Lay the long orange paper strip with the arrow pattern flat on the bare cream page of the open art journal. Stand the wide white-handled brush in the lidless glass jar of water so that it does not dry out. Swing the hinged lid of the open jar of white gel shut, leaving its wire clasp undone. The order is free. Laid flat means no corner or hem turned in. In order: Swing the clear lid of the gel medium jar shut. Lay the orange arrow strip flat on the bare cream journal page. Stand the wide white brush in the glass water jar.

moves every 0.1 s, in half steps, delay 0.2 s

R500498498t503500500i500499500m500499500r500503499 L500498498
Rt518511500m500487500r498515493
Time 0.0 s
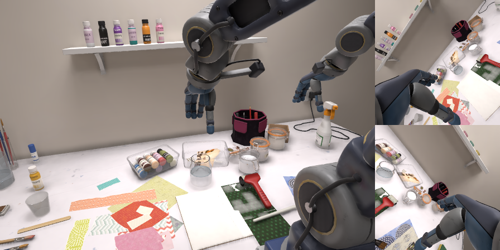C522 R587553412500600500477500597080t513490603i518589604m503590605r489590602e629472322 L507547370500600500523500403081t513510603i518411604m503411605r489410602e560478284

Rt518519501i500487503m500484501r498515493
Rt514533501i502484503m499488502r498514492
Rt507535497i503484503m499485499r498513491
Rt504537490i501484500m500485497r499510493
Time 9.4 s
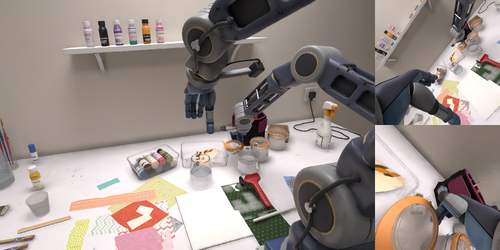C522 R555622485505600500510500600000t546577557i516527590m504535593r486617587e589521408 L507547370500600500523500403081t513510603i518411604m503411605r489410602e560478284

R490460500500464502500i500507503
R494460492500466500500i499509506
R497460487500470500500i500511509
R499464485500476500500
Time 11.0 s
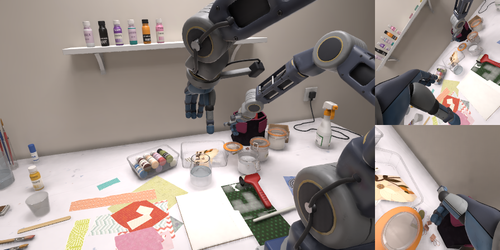C522 R547615489494600498472500596000t546577557i516531592m504535594r486617587e602523413 L507547370500600500523500403081t513510603i518411604m503411605r489410602e560478284

R497548505e487540513
R500546500
R503536488
R503522478
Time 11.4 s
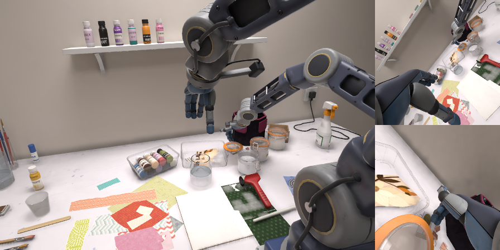C522 R545624491492600498474500596000t546577557i516531592m504535594r486617587e599531416 L507547370500600500523500403081t513510603i518411604m503411605r489410602e560478284

R505510470
R505500468
R504490472
R505484479500500498500
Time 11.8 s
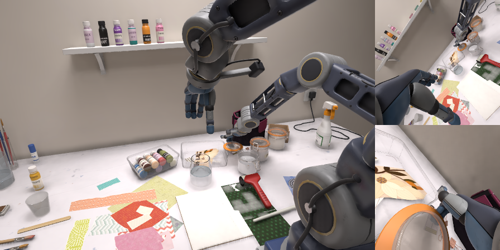C522 R546629486492600498474500596000t546577557i516531592m504535594r486617587e592528412 L507547370500600500523500403081t513510603i518411604m503411605r489410602e560478284

R503480488
R499474494501498496500
R500466498501494494500
R499460498501490494500i500498499
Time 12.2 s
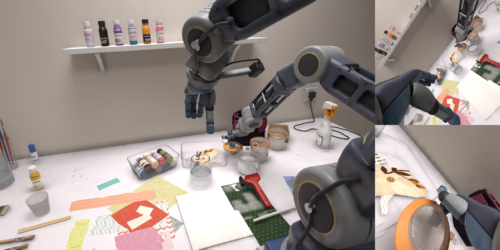C522 R546625483493600498473500596000t546576557i517532593m504535594r486617587e591523409 L507547370500600500523500403081t513510603i518411604m503411605r489410602e560478284

R500458498501488494500i500497498
R501456496503488495500
R504456491503488495500i501498498
R505458487501486496500
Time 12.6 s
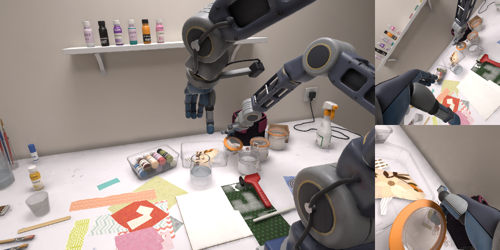C522 R546616483498600500465500594000t546577557i517529591m504535594r486617587e598519410 L507547370500600500523500403081t513510603i518411604m503411605r489410602e560478284

R508460485500488498500i500501500
R508466483500490500500i499503502
R505478489500494500500i500504503
Ri500502502
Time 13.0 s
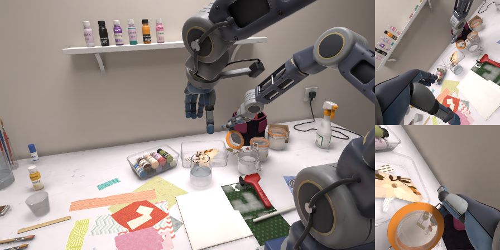C522 R547609481500600500458500591000t546577557i517530591m504535594r486617587e604513408 L507547370500600500523500403081t513510603i518411604m503411605r489410602e560478284

Ri500499500
R500498498i500498499
Rt505497504i500497498
Rt524481514i501497497
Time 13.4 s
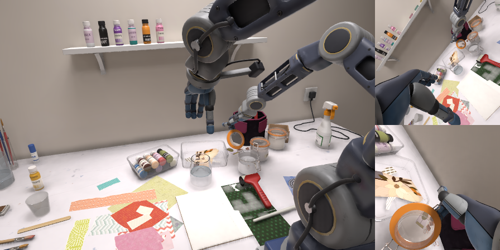C522 R548608480500600500456500590000t546577557i517532593m504535594r486617587e605513408 L507547370500600500523500403081t513510603i518411604m503411605r489410602e560478284

Rt527476513i501497496
Rt523473511i500498497
Rt515470507i499500499
Rt513463505i499501502
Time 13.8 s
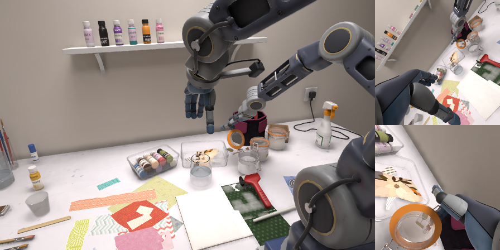C522 R548608480500600500456500590000t572555571i517529590m504535594r486617587e604513408 L507547370500600500523500403081t513510603i518411604m503411605r489410602e560478284

Rt510461501i500502502
Rt504463499i500501502
Rt498472499i500502502
Rt493482503i500501502
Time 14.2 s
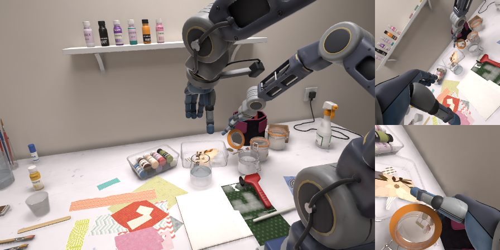C522 R548608480500600500456500590009t585511575i517531592m504535594r486617587e604513408 L507547370500600500523500403081t513510603i518411604m503411605r489410602e560478284

Rt490489507
Rt490494508i500499500
Rt490496508i500498498
Rt487497509i500497496
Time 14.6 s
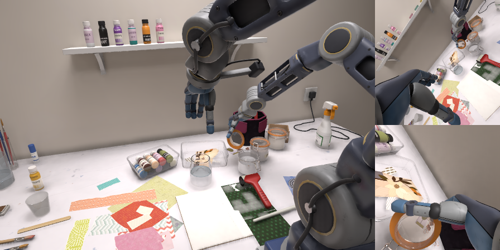C522 R548608480500600500456500590028t577493580i517532594m504535594r486617587e604513408 L507547370500600500523500403081t513510603i518411604m503411605r489410602e560478284

R503494495t486497509i500497496
R504490491t485497508i500497496
R503488488t485498507i500499498
R503490488t484498506i500501501
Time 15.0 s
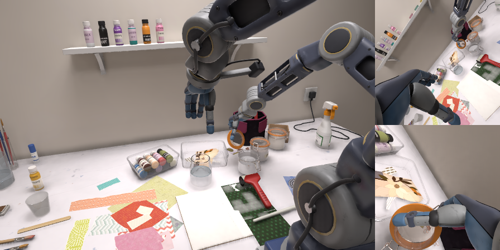C522 R548607479500600500456500590031t559488592i517529590m504535594r486617587e605511407 L507547370500600500523500403081t513510603i518411604m503411605r489410602e560478284

R503490488t484499505i500504504
R503490488500502500500t483499505i500504505
R503490488t482500504i500503504e505490495
R505490489t481501503i500500502
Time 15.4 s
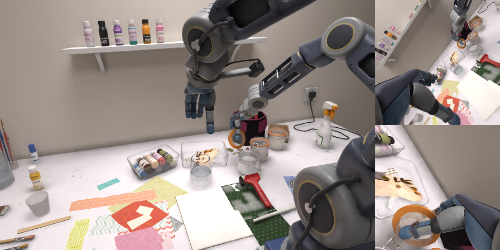C522 R549605477500600500457500590034t541486599i517531592m504535594r486617587e604509405 L507547370500600500523500403081t513510603i518411604m503411605r489410602e560478284

R505490489t484501502i500498500
R505490489i499495496
R505490489i499495495
R505490487502500500500i500498497
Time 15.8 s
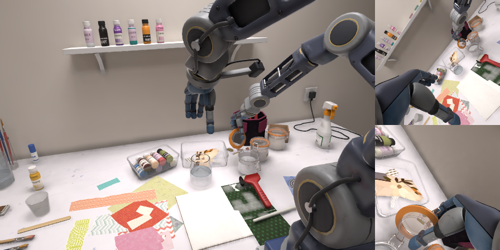C522 R549603475500600500457500590033t518487602i517531594m504535594r486617587e605507404 L507547370500600500523500403081t513510603i518411604m503411605r489410602e560478284

R506490485504500501500i500501500
R508488481503500503500
R508488481505500503500e474476469
R511490480e469476466
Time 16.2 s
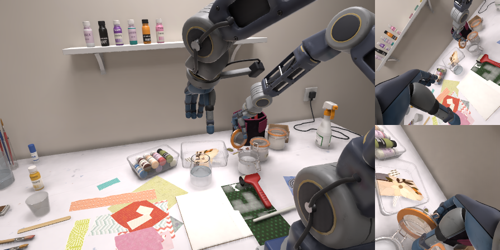C522 R551602472499600502457498590033t516487602i516530592m504535594r486617587e603503400 L507547370500600500523500403081t513510603i518411604m503411605r489410602e560478284

R514496477504500501500e494484482
R513496480508500502500e529490501
R508494483511500505500e552496514
R507492481511500507500
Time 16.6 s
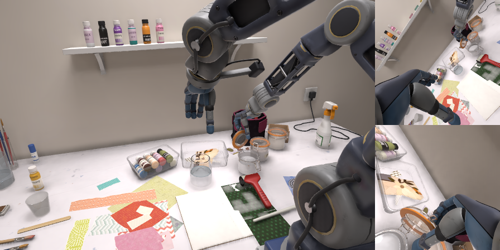C522 R553601469498600505457495590033t516487602i516530592m504535594r486617587e602499396 L507547370500600500523500403081t513510603i518411604m503411605r489410602e560478284

R506492485509500506500
R502494492505500503500
hold
hold
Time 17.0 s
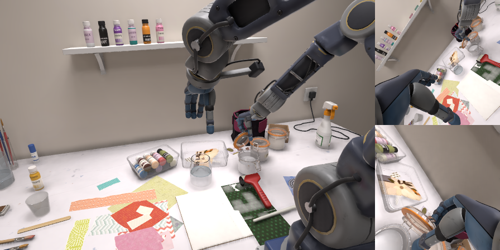C522 R554599466494599512458486589033t516487602i516530592m504535594r486617587e611499399 L507547370500600500523500403081t513510603i518411604m503411605r489410602e560478284

hold
R505500487507500504500t496519502i501533513m499528511r503461516
R512500476517500508500
R516500469522500509500t497516501i500526509
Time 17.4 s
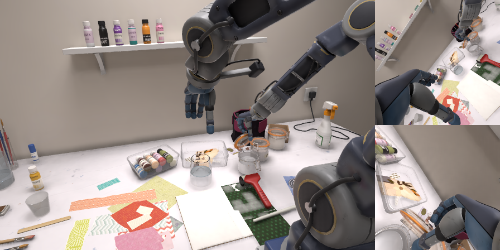C522 R554600465493599515458484589035t515491603i517537597m504541598r487608593e614499399 L507547370500600500523500403081t513510603i518411604m503411605r489410602e560478284

R513500464524500510500t499512500r501485501
R513506464524500512500t500504500r501486500
R516514469522500511500t501509500i500495499m500498499r500486500
R515516473519500508500t500504500i500501500m500501500r500497500
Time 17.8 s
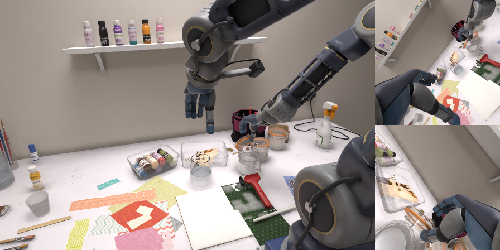C522 R557600459486594531460466585041t512509605i517563606m503562605r489573602e625503404 L507547370500600500523500403081t513510603i518411604m503411605r489410602e560478284

R511520472515498508500t500505500i500502500r500496500e568572545
R502524472509496504500t500507499i500498500m500499500e618632565
R499520479505496503500t500502500i500501500m500501500e632672560
R504504493505500503500t500501500e625686535
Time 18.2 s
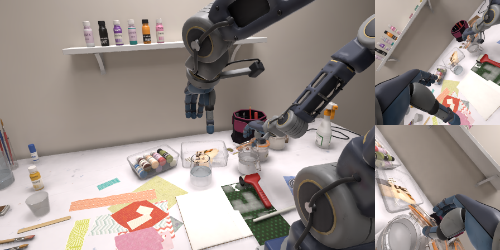C522 R558605453480589541461455580035t513515604i517562605m503563605r489565602e639519413 L507547370500600500523500403081t513510603i518411604m503411605r489410602e560478284

R512492503503504503500m500501500e586642512
R511492505e541566499
hold
hold
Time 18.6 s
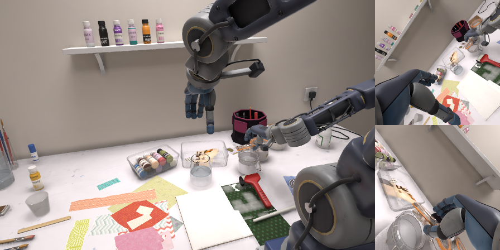C522 R560604453480588543463452580035t513516604i517563605m503563605r490564602e657547418 L507547370500600500523500403081t513510603i518411604m503411605r489410602e560478284

R501500496502508499500
R504502493503518495500
R506506491506524493500
R509510490508526494500
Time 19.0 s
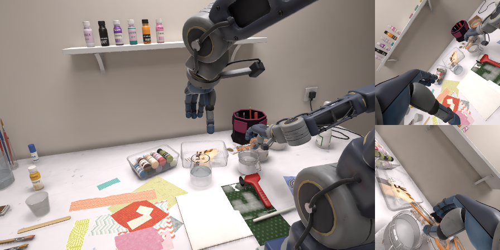C522 R560605453484588545467452581035t513516604i517563605m503563605r490564602e654548419 L507547370500600500523500403081t513510603i518411604m503411605r489410602e560478284

R509516486507526496500
R508518485505522495500e452506513
R507518487505518495500e456496510
R506516491507514497500e463496508
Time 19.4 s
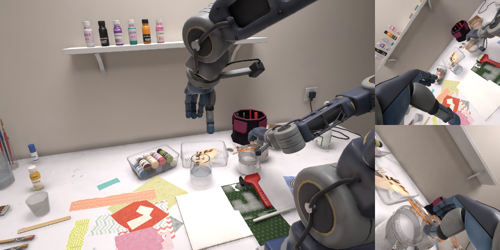C522 R562608451496586551480449584035t513516604i517563605m503563605r489564602e645550422 L507547370500600500523500403081t513510603i518411604m503411605r489410602e560478284

R506514491e472496504
R504510493502502499500e485488503
R504508493e484488500
R503510495t500498500e485488501
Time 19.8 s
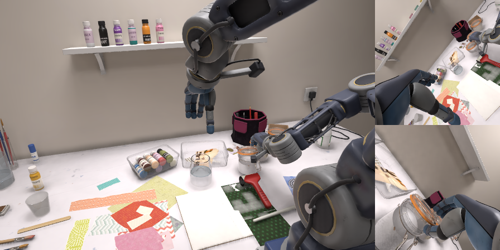C522 R564611449500584554484446583033t513517604i517563605m503563605r490564602e639548423 L507547370500600500523500403081t513510603i518411604m503411605r489410602e560478284

R503510497t500495501e490490500
R503512497e488490499
R505512497t500491502e488490499
R507512497t500489502e490488500 L500498498
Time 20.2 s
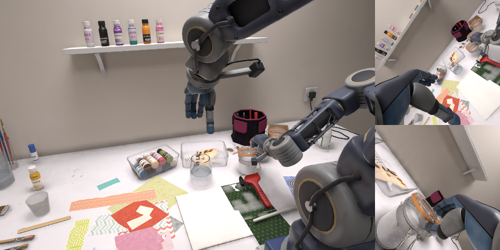C522 R564612448500584555485446583029t513522603i517564605m503563605r489564602e636545423 L507547370500600500523500403081t513510603i518411604m503411605r489410602e560478284

R512512494t500487502i500499500e492488498
R514508493t499485502e495484497
R517504488t498483502i500498500e495480495
R518500486t498481502e497478495
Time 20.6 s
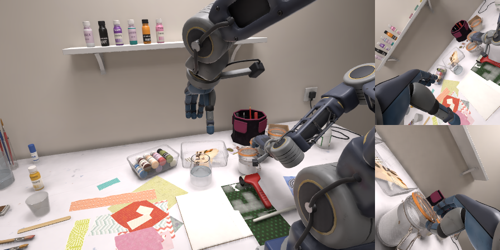C522 R565612448500584555485446583028t514524603i518564605m503564605r490564602e635541422 L507547370500600500523500403081t513510603i518411604m503411605r489410602e560478284

R511498490t498486501
R503494495t500502500
Rt500508499i500501500
hold
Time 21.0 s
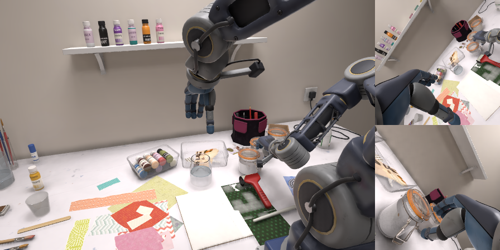C522 R568612446500584554484446583043t512507605i517562605m503563605r490564602e635538421 L507547370500600500523500403081t513510603i518411604m503411605r489410602e560477284

hold
Rt500502500
R501490496496500501500 L491506502500496500500t500496501i500505501m500505500r500505500
R504478491489498504500 L475522511500486500500
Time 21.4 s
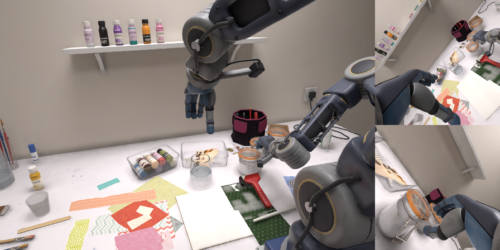C522 R568612445501584554484447583036t512515604i518563605m503563605r490564602e635538421 L507547370500600500523500403081t513510603i518411604m503411605r489410602e560477284

R509464486483494504500 L456538521500476500500i500506501m500505500r500505500
R513452480476492507500 L442552528502468500500t500495500i500504500m500505500r500505500
R513446478473492508500 L435558532502466500500t500490502i500505501m500502500
R513446478472490506500 L433560534500464500500t500497500i500501500m500503500
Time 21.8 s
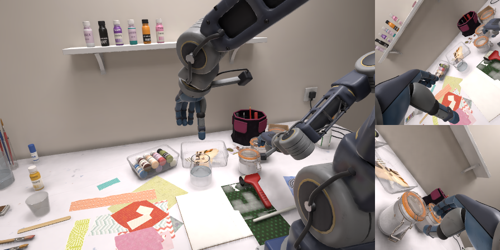C522 R569606443496590543483457589035t512515605i518563605m503563605r490564602e643529417 L499555375501600500538500408075t513505604i518418606m503417605r490416602e556474296

R510456482476492505500 L440552529500468502500t500489501i500506500m500504500
R507472487486496505500 L456538521500476502500t500503499i500498499m500501500
R504482493493496504500 L468528515500482502500t500493500i500504500m500503500
R503486495493496503500 L470524514501484502500t500505499i500497500m500499500e518506599
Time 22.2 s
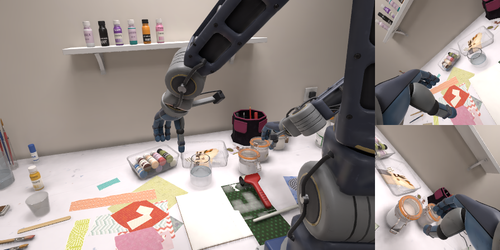C522 R571597439490596528480471593035t512515605i518563605m503563605r490564602e653519409 L486566381501600500558499419063t513497605i518423606m503420605r490419602e550471318

R503488495494498501500 L468522513501484502500i500498500e511512595
R501492494 L457536519502476500500e497522610
L444550530502468500500e484538632
L433560532500464500500e472552635
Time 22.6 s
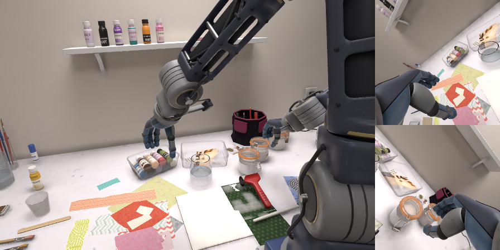C522 R571595438489596524478474594035t512515605i518563605m503563605r490564602e655516407 L479573385500600500569500427068t513501605i518420606m503420605r490419602e552474341

L431560533500464500500e467560622
L433558534502464500500e467566607
L433558534501464502500e466568595
L433558534501464502500
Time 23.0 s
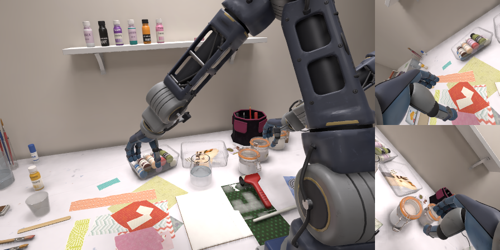C522 R571595438489596524478474594035t512515605i518563605m503563605r490564602e655516407 L462588393500600500587500451069t513501604i518420606m503420605r490419602e545486368

L433560534502464500500
L433558534502464500500
L435556534500464502500e471588569
L435556534500464502500e492618586
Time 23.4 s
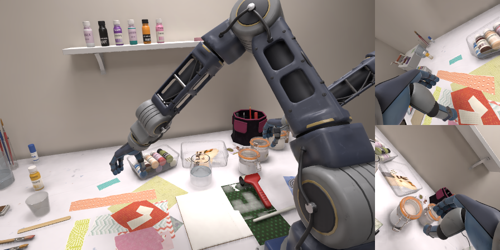C522 R571595438489596524478474594035t512515605i518563605m503563605r490564602e655516407 L449600399500600500596500473069t513501604i518420606m503420605r490419602e535501382

L433556534502464500500e498642588
L431556533502464500500e491652572
L433558534501464502500
L444552528501468502500
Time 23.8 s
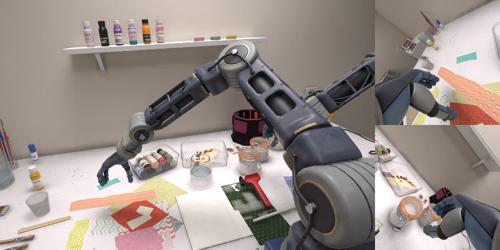C522 R571595438489596524478474594035t512515605i518563605m503563605r490564602e655516407 L432614408500600500600500503069t513501604i518420606m503420605r490419602e533530400

L456538521501474502500
L475520511502484500500
L491508504
hold
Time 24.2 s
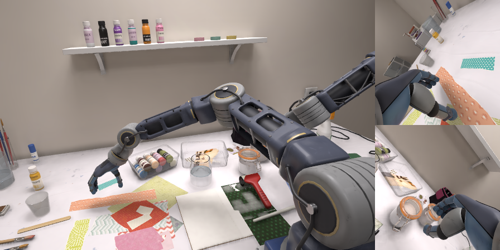C522 R571595438489596524478474594035t512515605i518563605m503563605r490564602e655516407 L424621412500600500598500518069t513501604i518420606m503420605r490419602e528551403

hold
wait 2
L500496498
L501494496
hold
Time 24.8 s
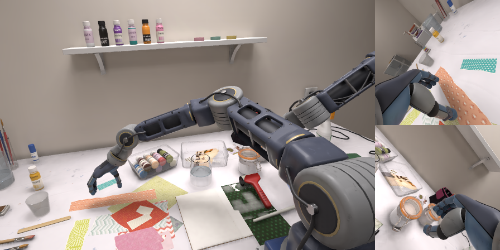C522 R571595438489596524478474594035t512515605i518563605m503563605r490564602e655516407 L424621412499600500598501518069t513501604i518420606m503420605r490419602e527551403

hold
L502522500
L503544503500502500500
L503548503
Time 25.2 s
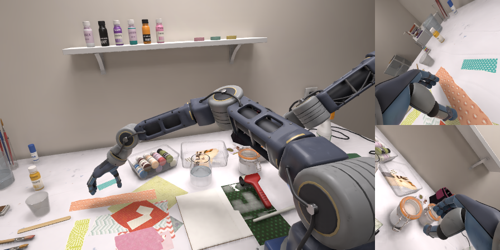C522 R571595438489596524478474594035t512515605i518563605m503563605r490564602e655516407 L424623412499600500598501518069t513501604i518420606m503420605r490419602e527551403

L502542500
L502530500
L502520499
L500516500500500502500
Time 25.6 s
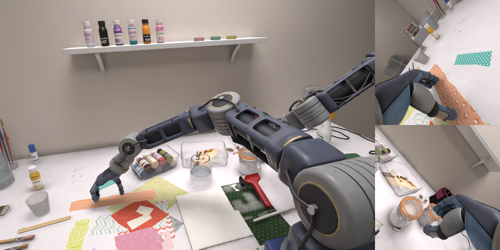C522 R571595438489596524478474594035t512515605i518563605m503563605r490564602e655516407 L425632412499600500598501517069t513501604i518420606m503420605r490419602e526557403

L500514498
L502508499
hold
Lm500499500
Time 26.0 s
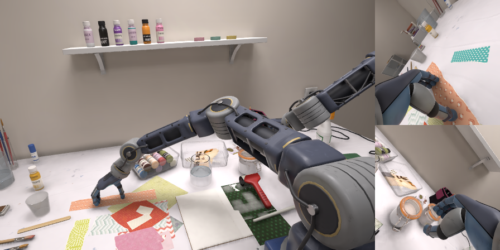C522 R571595438489596524478474594035t512515605i518563605m503563605r490564602e655516407 L424634413499600500598501517070t512502604i518420606m503420605r490419602e526558403

hold
Lt501493500i500505499m500506500r500506500
Lt501487500i500511500m500512500r500512500
L505508497i500512500m500512500r500512500
L507508497t501486500i500513500m500512500r500512500
L507506497t501498500i500512500m500512500r500511500
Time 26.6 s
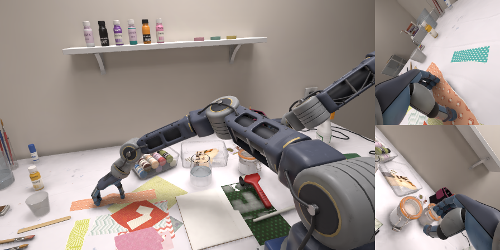C522 R571595438489596524478474594035t512515605i518563605m503563605r490564602e655516407 L425634413499600500598501517060t512499604i518427605m503426605r490427602e526558403

L507508497t501495500i500501500m500500501r500504500
L507508497t501489500i500502500m501500500r500503500
L509508498t501484499i500504499m500501499r500502500
hold
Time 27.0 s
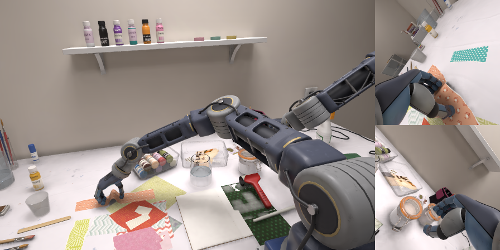C522 R571595438489596524478474594035t512515605i518563605m503563605r490564602e655516407 L425634413498600500598502517046t512495604i518436605m503435605r490438602e527558404

L505508497t501488499i500505499r500502500
L505506497t501490499i500505499m500503500r500503500
L507508497i500504500
Lt501492500i500504500m500503500r500503500
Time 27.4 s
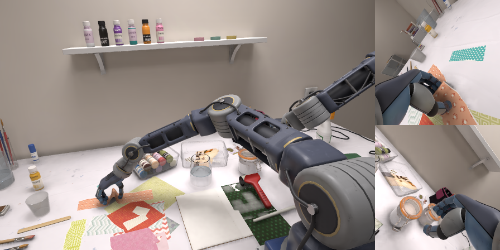C522 R571595438489596524478474594035t512515605i518563605m503563605r490564602e655516407 L427634413499600500598501517032t512484603i518441604m503437604r490441602e528557404

L505506497m500503500r500503500
L505506497t501493500i500504500m500503500r500503500
Lm500503500r500503500
Lt501493499i500504499m500503500r500503500
